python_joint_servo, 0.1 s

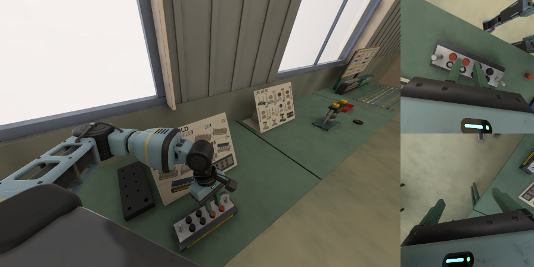R joints 140 75 -91 114 -67 115 -135, 344 -392 402, 0 0 -100, 0 100 0, 110. L joints 92 35 -91 117 89 -73 141, 348 57 122, -17 -29 -94, -87 49 0, 28. Torso joints 483. Base. Head 20 38. Camera 139 30 598, 74 27 -61, 34 -94 0
right.servo_j([2.448, 1.301, -1.595, 1.994, -1.172, 2.001, -2.363])
right.gripper.move(0.110)
left.servo_j([1.611, 0.607, -1.581, 2.045, 1.548, -1.266, 2.462])
left.gripper.move(0.028)
torso.move(0.483)
base.move(0.000, 0.000, 0.000)
head.move(0.350, 0.662)

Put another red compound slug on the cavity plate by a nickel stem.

left.servo_j([1.650, 0.609, -1.543, 2.061, 1.603, -1.306, 2.469])
